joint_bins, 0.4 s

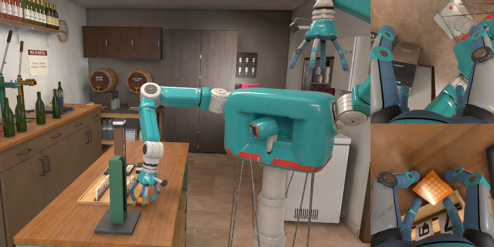R joints 78 71 -111 106 72 -52 106, 424 -396 18, 12 -14 -98, 69 -70 19, 55, tips 0 -34 122, 35 0 123, 0 35 124, -35 0 123. L joints 135 64 -75 92 -40 116 -20, 297 193 570, 0 0 -100, 0 -100 0, 126, tips 0 73 123, 73 0 123, 0 -73 123, -73 0 123. Torso joints 564. Base. Camera 1268 394 574, -80 -56 -20, -57 82 2

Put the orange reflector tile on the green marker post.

128 128 128 128 128 128 127 91 128 133 128 124 128 129 128 124 128 132 128 127 128 128 128 128 128 128 128 255 128 128 128 128 128 128 128 128 128 128 128 128 128 128 128 128
